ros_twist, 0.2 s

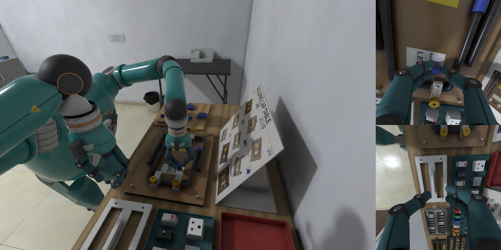R 400 -345 235, 0 0 -100, 100 0 0, 27, tips 0 -23 145, 12 22 147, -12 22 146. L 502 -101 54, -1 0 -100, 99 12 -1, 11, tips 0 13 145, 12 -14 146, -12 -17 146. Base. Camera 647 -591 563, -18 82 -55, 98 19 -4

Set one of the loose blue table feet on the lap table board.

right_twist: {linear: {x: 0.000, y: 0.000, z: 0.000}, angular: {x: 0.00, y: 0.00, z: 0.00}}
right_gripper: {position: 0.027}
right_thumb: {thumb_x: 0.000, thumb_y: 0.000, thumb_z: 0.000}
right_index: {index_x: 0.000, index_y: 0.000, index_z: 0.000}
right_middle: {middle_x: 0.000, middle_y: 0.000, middle_z: 0.000}
left_twist: {linear: {x: 0.004, y: 0.000, z: -0.040}, angular: {x: 0.00, y: 0.00, z: 0.00}}
left_gripper: {position: 0.000}
left_thumb: {thumb_x: 0.000, thumb_y: 0.000, thumb_z: 0.000}
left_index: {index_x: 0.000, index_y: 0.000, index_z: 0.000}
left_middle: {middle_x: 0.000, middle_y: 0.000, middle_z: 0.000}
cmd_vel: {linear: {x: 0.000, y: 0.000}, angular: {z: 0.00}}
